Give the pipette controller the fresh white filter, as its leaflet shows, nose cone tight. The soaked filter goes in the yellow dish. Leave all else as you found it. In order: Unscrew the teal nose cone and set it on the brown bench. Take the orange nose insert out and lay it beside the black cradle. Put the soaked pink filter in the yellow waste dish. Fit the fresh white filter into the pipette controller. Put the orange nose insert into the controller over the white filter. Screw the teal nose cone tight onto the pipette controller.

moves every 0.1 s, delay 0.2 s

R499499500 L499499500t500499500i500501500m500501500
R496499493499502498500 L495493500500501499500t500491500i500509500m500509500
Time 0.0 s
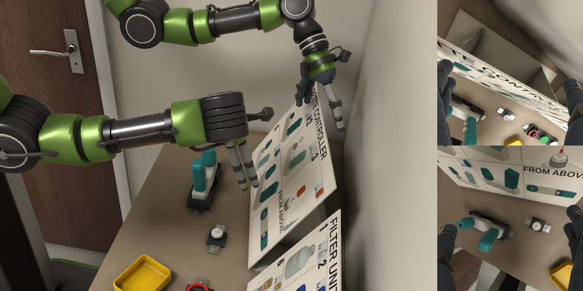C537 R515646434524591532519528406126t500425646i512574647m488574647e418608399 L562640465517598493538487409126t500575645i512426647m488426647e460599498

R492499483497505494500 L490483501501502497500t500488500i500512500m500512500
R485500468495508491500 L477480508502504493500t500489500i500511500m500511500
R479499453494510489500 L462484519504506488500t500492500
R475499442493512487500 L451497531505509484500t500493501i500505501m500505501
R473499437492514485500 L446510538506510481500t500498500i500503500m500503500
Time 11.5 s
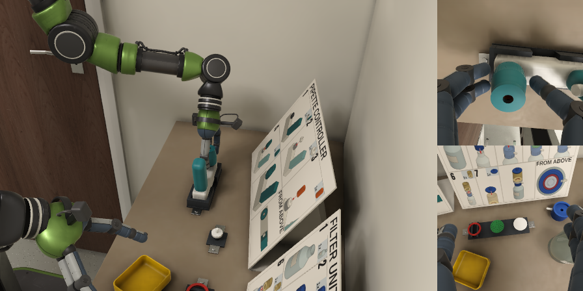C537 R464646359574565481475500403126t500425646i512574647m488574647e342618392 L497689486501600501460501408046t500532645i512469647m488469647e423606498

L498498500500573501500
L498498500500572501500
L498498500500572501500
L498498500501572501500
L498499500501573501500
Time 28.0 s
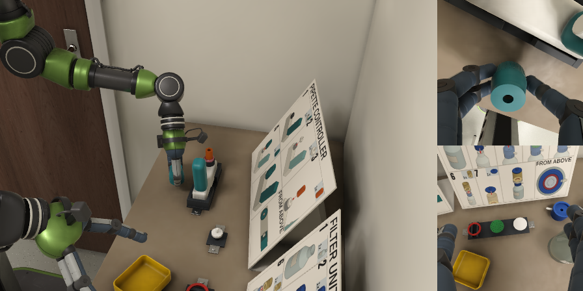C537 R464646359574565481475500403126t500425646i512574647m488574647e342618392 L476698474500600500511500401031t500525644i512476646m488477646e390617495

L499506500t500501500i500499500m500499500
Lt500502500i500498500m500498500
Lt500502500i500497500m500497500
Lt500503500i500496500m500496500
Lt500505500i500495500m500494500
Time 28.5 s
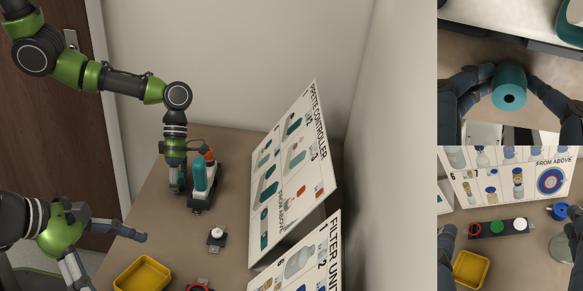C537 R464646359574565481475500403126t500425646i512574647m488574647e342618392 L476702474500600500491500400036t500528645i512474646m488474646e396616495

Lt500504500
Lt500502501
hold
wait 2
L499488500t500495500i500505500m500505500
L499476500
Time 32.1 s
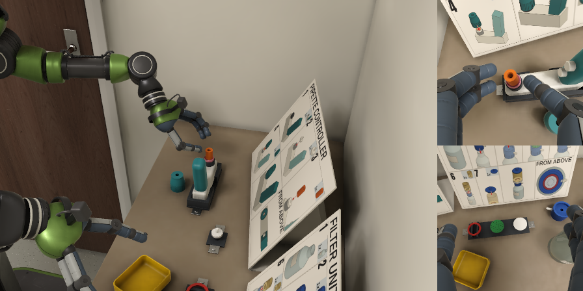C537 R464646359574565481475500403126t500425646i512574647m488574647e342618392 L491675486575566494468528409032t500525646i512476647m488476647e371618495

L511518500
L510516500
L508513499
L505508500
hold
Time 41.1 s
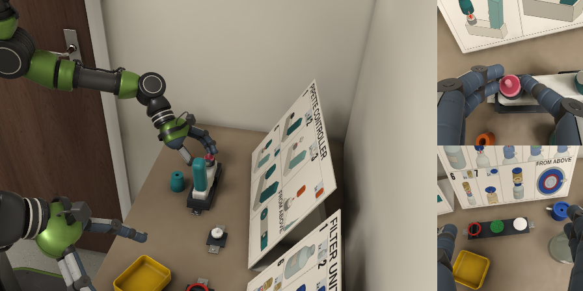C537 R464646359574565481475500403126t500425646i512574647m488574647e342618392 L497688486577563494473524407020t500520645i512484646m488481647e378618496

L490473494500502500500
L480472486500504500500
L468481474500506500500
L460492462500507500500
L458502453500509500500
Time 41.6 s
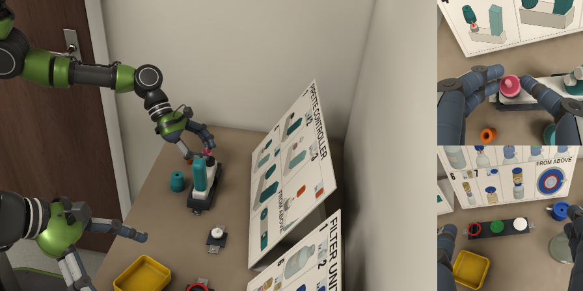C537 R464646359574565481475500403126t500425646i512574647m488574647e342618392 L493680483577564492471524408020t500520645i512484646m488481647e371618495

L459507448499511499500
L462510445499514499500
L465511443499516500500
L468511442500519500500
L470511440500520500500t500497499i500501499m500505498
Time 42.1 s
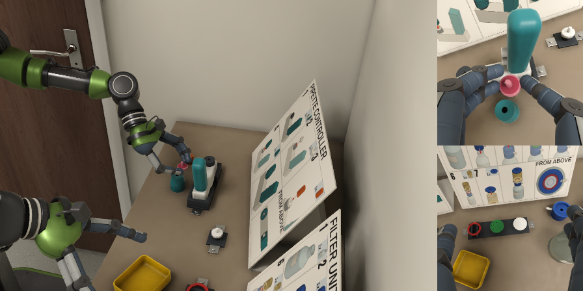C537 R464646359574565481475500403126t500425646i512574647m488574647e342618392 L479681465575563483459524412020t500520645i512484646m488481647e361617497

L474511439500521500500t500496499i500502499m500506498
L477510438499522500500
L482509436499521500500
L485509435499520500500t500496499
L490509434500518500500
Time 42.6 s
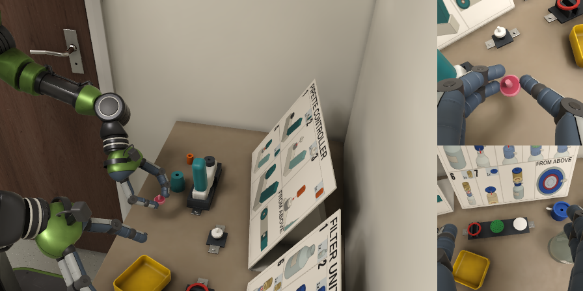C537 R464646359574565481475500403126t500425646i512574647m488574647e342618392 L467686440568563463437525426019t500520645i512486645m488482646e364617500

L494508434500516501500
L499506436500514501500
L502505440500511501500
L502504450500509500500
L500503462500507500500
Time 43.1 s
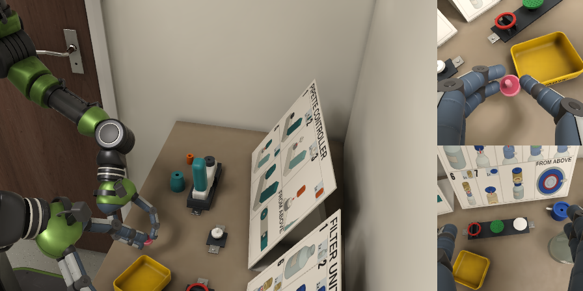C537 R464646359574565481475500403126t500425646i512574647m488574647e342618392 L463690409556563447420524445019t500520645i512486645m488481646e382618492

L499501477499505500500
R499499501 Lt500498499i500499500m500505499
Li500499501m500504499
hold
Lt500498500
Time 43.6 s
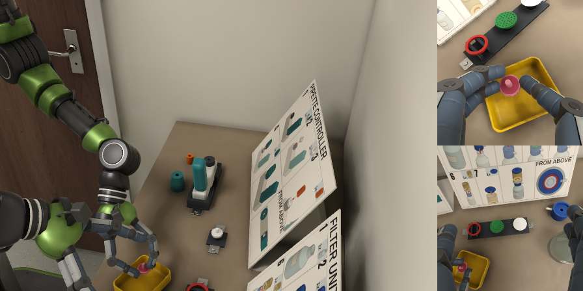C537 R464646359574565481475500403126t500425646i512574647m488574647e342618392 L464691397551563442416524452019t500520645i512486645m488481647e388617487

hold
hold
L496505499500501500500
L494511499
L494515499
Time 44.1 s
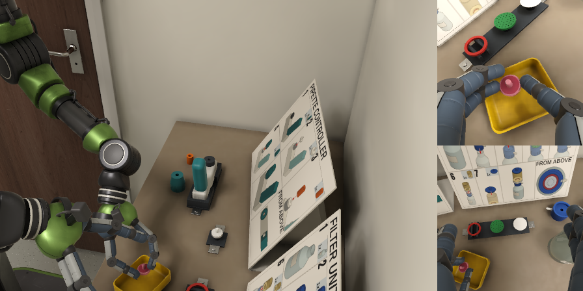C537 R464646359574565481475500403126t500425646i512574647m488574647e342618392 L464691397551563442416524452020t500520646i512485646m488481647e388617487

L496516500
L497511500t500499500m500501500
Lt500501500i500499500m500499500
Lt500502500i500497500m500498500
Lt500504500i500496500m500497500
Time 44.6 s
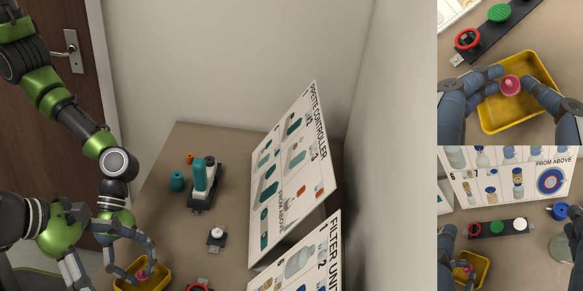C537 R464646359574565481475500403126t500425646i512574647m488574647e342618392 L462697396551563441415524453020t500520646i512485646m488481647e390616485

Li500496500m500497500
Lt500502500i500495500
Li500496500
hold
hold
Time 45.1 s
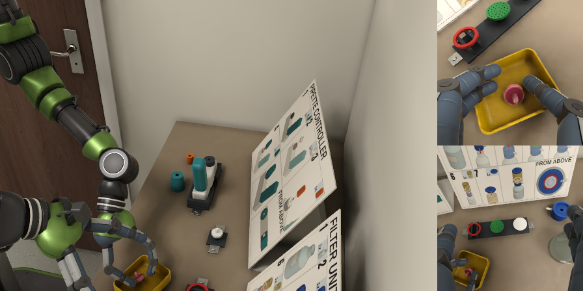C537 R464646359574565481475500403126t500425646i512574647m488574647e342618392 L462697396551563441415524453028t500524646i512480646m488478647e390616485

hold
L497489504t500503500i500496501m500496500
L496478509
L504472520500496500500i500496500
L516474530500492500500
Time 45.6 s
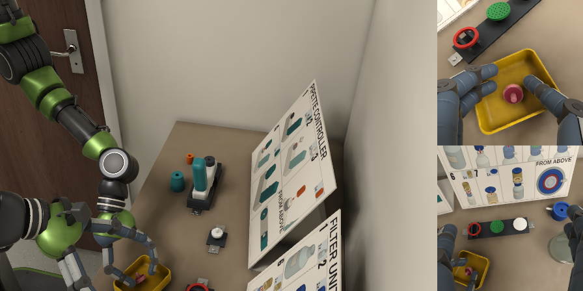C537 R464646359574565481475500403126t500425646i512574647m488574647e342618392 L462697396551563441415524453031t500525646i512477646m488476647e389617485

L533485538500487500500
L545496541500483499500
L552504543500479499500
L554507543500477499500
L552505543500476499500
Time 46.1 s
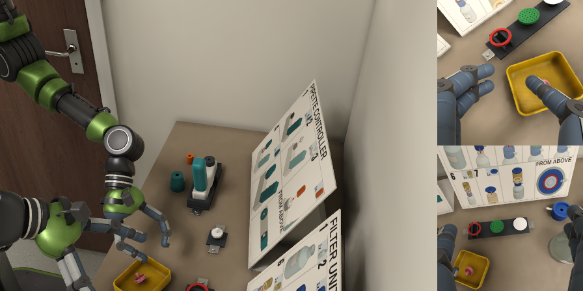C537 R464646359574565481475500403126t500425646i512574647m488574647e342618392 L470688408557563448421524443037t500527646i512473647m488473647e385617491

L549503541500478499500
L540501535500481499500
L531500528500485499500
L518500517500490500500
hold
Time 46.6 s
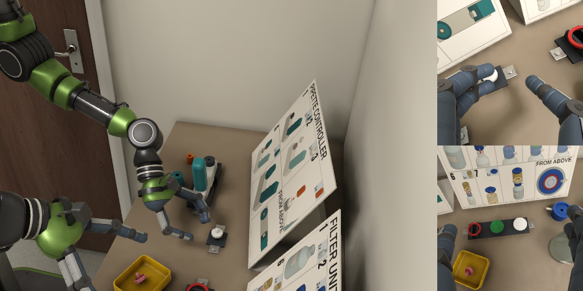C537 R464646359574565481475500403126t500425646i512574647m488574647e342618392 L492691425571563468443524421037t500527646i512473647m488473647e390617490

L502499503
hold
hold
hold
L503505499
L507511497
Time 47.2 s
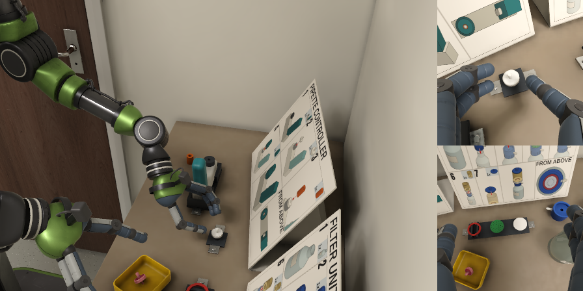C537 R464646359574565481475500403126t500425646i512574647m488574647e342618392 L497691430573563474450524417037t500527646i512473647m488473647e392617490

L510516496
L511518497
L510516497
L508513498
L505507499
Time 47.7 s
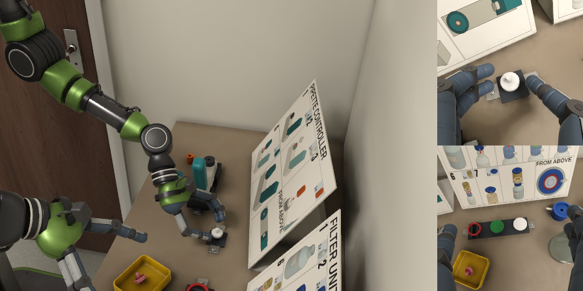C537 R464646359574565481475500403126t500425646i512574647m488574647e342618392 L501697428573563474450524417037t500527646i512473647m488473647e399615487

hold
hold
L499500501t500495500i500504500m500505500
Lt500494500i500510500m500506500
Lt500494500i500506500m500506500
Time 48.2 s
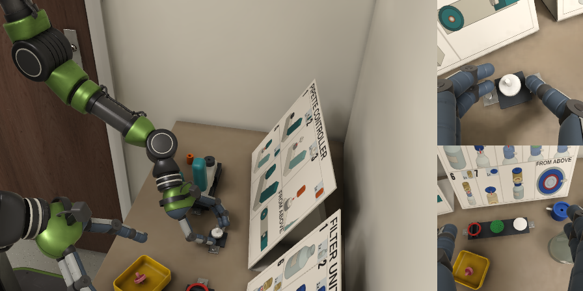C537 R464646359574565481475500403126t500425646i512574647m488574647e342618392 L502699428573563474450524417035t500526646i512474646m488474647e402614485

Lt500494500i500505500m500506500
Lt500498500i500501500m500502500
Lt500495498i500504499m500504499
Lt500495498i500504499m500505498
Lt500494498i500505499m500506498
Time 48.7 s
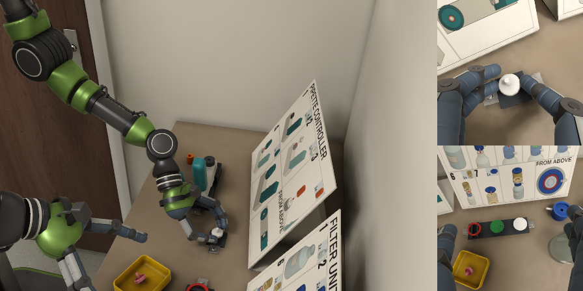C537 R464646359574565481475500403126t500425646i512574647m488574647e342618392 L502699428573563474450524417022t500520646i512481646m488480647e402614485

hold
hold
L499490500t500496499
L499479501
L498465502500499499500
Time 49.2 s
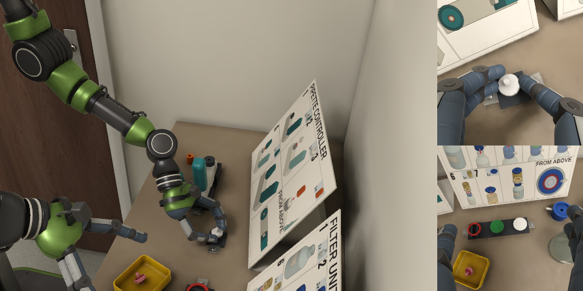C537 R464646359574565481475500403126t500425646i512574647m488574647e342618392 L502698428573563474450524417018t500518645i512486645m488480647e402614486

L497454505
L495446512500498500500
L493440519500497500500
L491440527500496500500
L488443534500495499500
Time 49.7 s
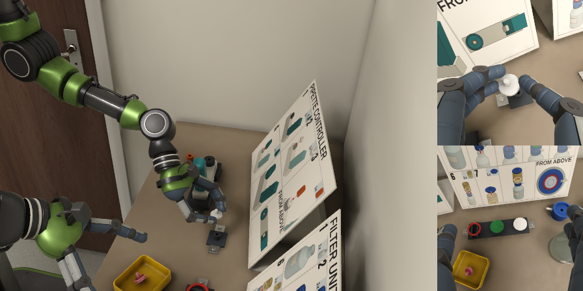C537 R464646359574565481475500403126t500425646i512574647m488574647e342618392 L501683430574563475451524416018t500518645i512486645m488480647e394616489

L485449543500494499500
L483457549500494500500
L481469556500493500500
L479482560500493500500
L479499561500492499500
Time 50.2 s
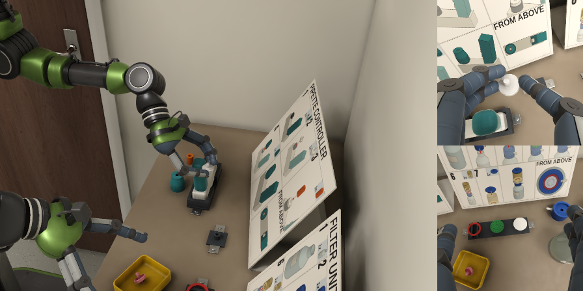C537 R464646359574565481475500403126t500425646i512574647m488574647e342618392 L496661446575563480457524413018t500518645i512486645m488480647e379618495

L479514559500492499500
L480529555500493500500
L482539550500494500500
L484545544500495500500
L486545538501495500500
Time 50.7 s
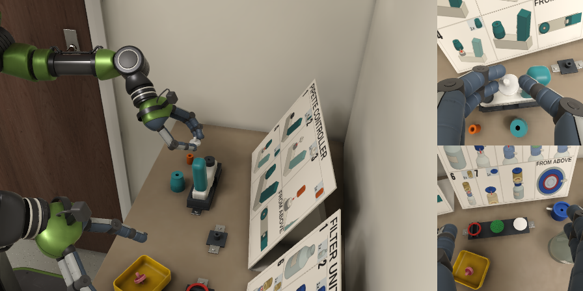C537 R464646359574565481475500403126t500425646i512574647m488574647e342618392 L487666473577562488467524409018t500518645i512486645m488480647e364617496

L488535533501496500500
L490523527501497500500
L493511518500498500500
hold
hold
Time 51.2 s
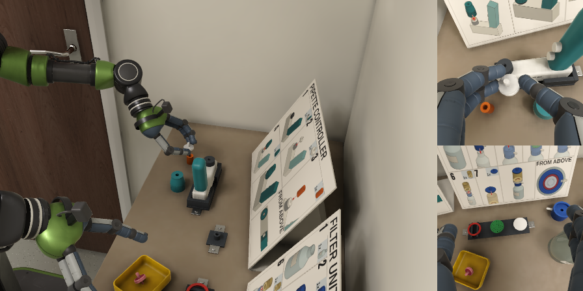C537 R464646359574565481475500403126t500425646i512574647m488574647e343618392 L483679485578562492471524407018t500518645i512486645m488480647e362617494

hold
L499500500
hold
L505500500
L516500499501500500500
L529501498503500499500
L539504496504500499500
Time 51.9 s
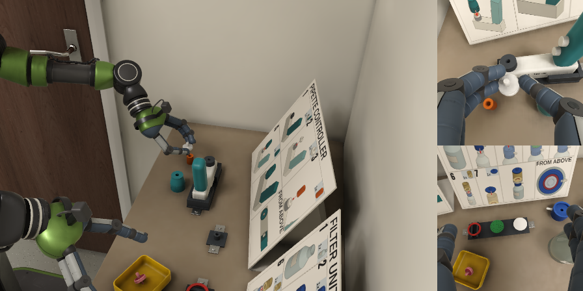C537 R464646359574565481475500403126t500425646i512574647m488574647e343618392 L483680487578562493472524407018t500518645i512486645m488480647e362617494

L536509496
L524515497502499500500
L511518499
L502519500
L500514501t500498500m500503499
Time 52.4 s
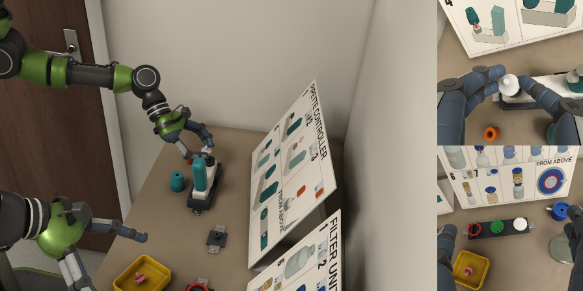C537 R465646359574565481475500403126t500425646i512574647m488574647e342618392 L496684485578562496473528408018t500518645i512486645m488480647e376618496

L499508500t500499500m500501500
L499503500t500501500i500498500m500499500
Lt500503500i500497500m500497500
Lt500505500i500495500m500496500
Lt500507500i500492501m500494500
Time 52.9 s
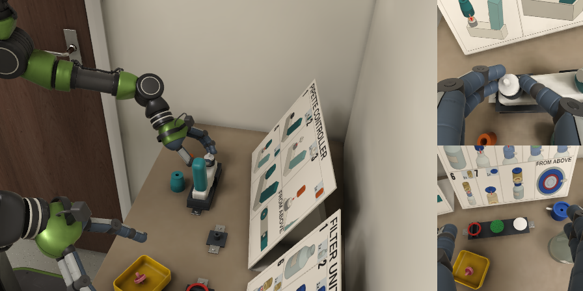C537 R464646359574565481475500403126t500425646i512574647m488574647e342618392 L497688485578562496473528408020t500519645i512485645m488479647e377618496

Lt500506500i500492501m500497500
Lt500503500i500494501
hold
Li500498500
hold
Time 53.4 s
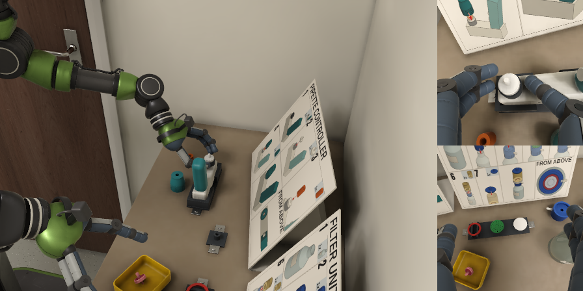C537 R464646359574565481475500403126t500425646i512574647m488574647e342618392 L496689485578562496473528408034t500527645i512477646m488474647e377618496

hold
L495489501t500498500i500502500m500503499
L489480503t500494498i500504499m500505498
L477480512500499500500t500498500i500501500m500502500
L467488523501498501500t500501500m500499500
L461506531501495502500t500502501
L461520533501494503500
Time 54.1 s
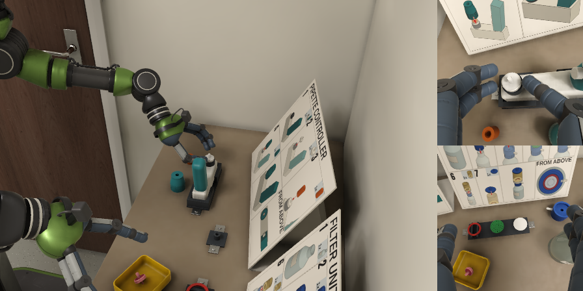C537 R464646359574565481475500403126t500425646i512574647m488574647e342618392 L492684487578562496473528408029t500523645i512477646m488477646e370618495

L467525528500494503500
L474523522500495503500
L484515513501496502500
hold
L496502502
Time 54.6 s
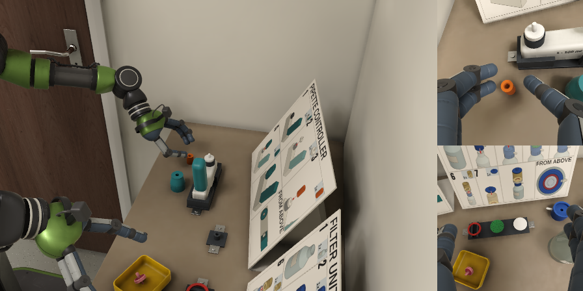C537 R464646359574565481475500403126t500425646i512574647m488574647e343618392 L479691499576565502479527406031t500525645i512477646m488476646e363617492

hold
hold
hold
L503505501
L507511501
L511516501
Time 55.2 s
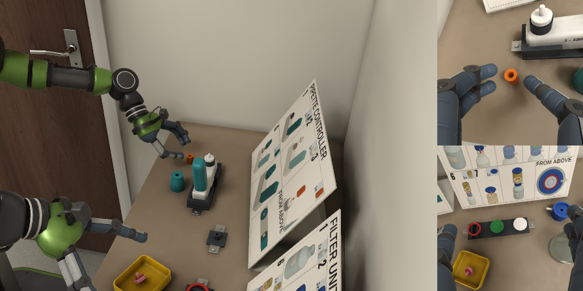C537 R464646359574565481475500403126t500425646i512574647m488574647e343618392 L477692500575566504480528406031t500525645i512477646m488476646e363617492

L512518501
L511516501
L508513501
L504508500
hold
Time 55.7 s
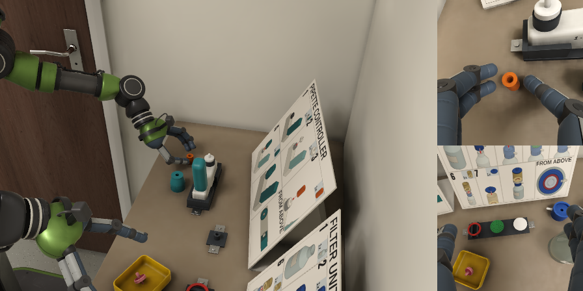C537 R464646359574565481475500403126t500425646i512574647m488574647e343618392 L482699500575566504480528406031t500525645i512477646m488476646e370618494

hold
Lt500496500i500503500m500503500
Lt500490500i500510500m500511500
Lt500497499i500502500m500502500
Lt500498500i500502500m500501500
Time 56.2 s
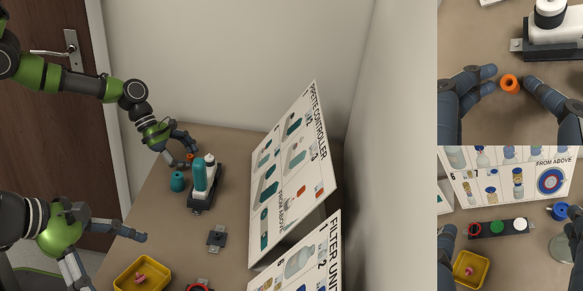C537 R464646359574565481475500403126t500425646i512574647m488574647e342618392 L483700500575566504480528406030t500524645i512477646m488476646e371618494

Lt500498500i500501500m500502500
Lt500496499i500503499
Lt500498500i500503500m500502500
Li500500501
Lt500497499i500502499m500502499
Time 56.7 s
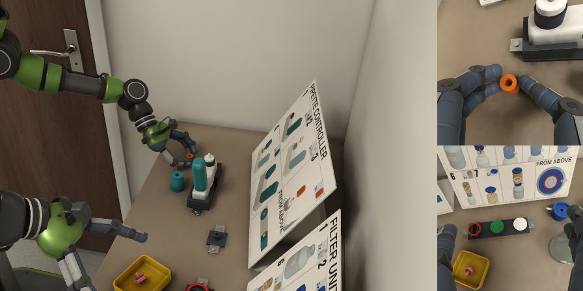C537 R464646359574565481475500403126t500425646i512574647m488574647e342618392 L483700500575566504480528406017t500517645i512483646m488483646e371618494

Lt500495498i500503499m500504499
hold
Lt500497499m500504499
hold
Lt500498500
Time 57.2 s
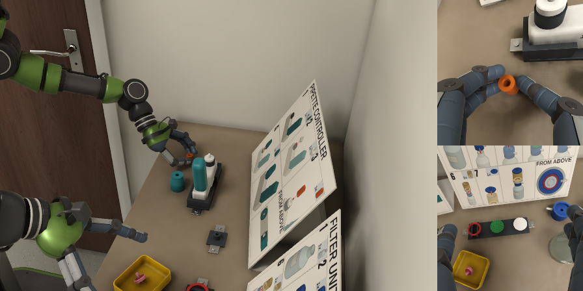C537 R464646359574565481475500403126t500425646i512574647m488574647e342618392 L483701500575566504480528406013t500515644i512486646m488483646e371618494

Lm500505499
Li500501500
Lt500497499
L500494500
L499485500i500501500m500505498
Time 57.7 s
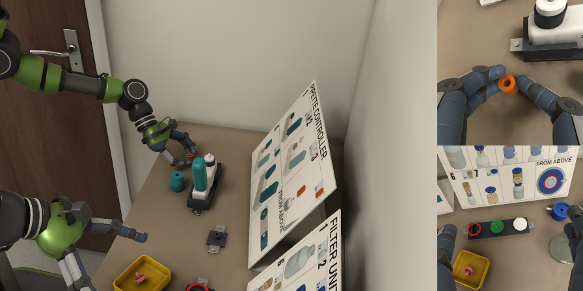C537 R464646359574565481475500403126t500425646i512574647m488574647e342618392 L483700500575566504480528406013t500515645i512487645m488483647e371618494

L499472494500501499500
L499460485500503499500
L498454475500504500500
L498454468500505500500
L498460468499505500500
